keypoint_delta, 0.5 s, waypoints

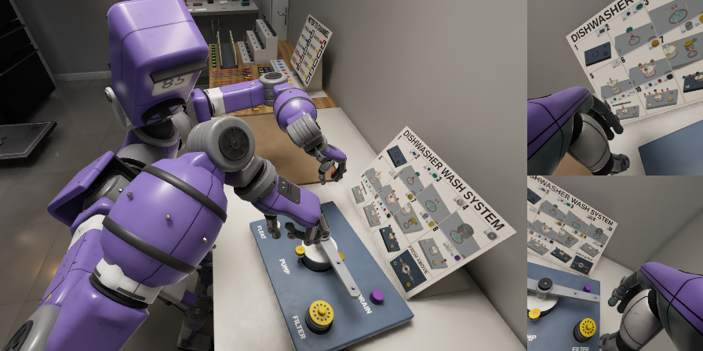R 49 398 292, 0 100 0, 100 0 -10, 39, tips 15 20 125, 24 74 126, 6 74 126, -10 40 66. L 200 571 625, 0 100 -1, -89 0 -45, 28, tips 15 -25 125, 24 -68 125, 6 -68 125, -10 -40 66. Base. Camera 730, 0 66 75, 100 1 0

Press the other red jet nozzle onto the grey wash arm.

R500500500495500501504500500t500500500i500500500r500500500 L530534597519500482482500522t500500500i500500500r500500499 B500500500
